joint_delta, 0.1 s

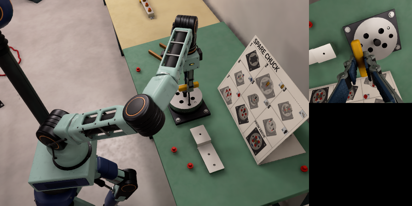R joints 24 67 97 89 114 -96 -121, 503 207 177, 0 1 -100, -16 99 1, 17. Torso joints 331. Base. Camera 416 -611 1015, -5 66 -75, 99 -6 -12

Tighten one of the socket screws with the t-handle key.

R503466466496535528747483 B500500500
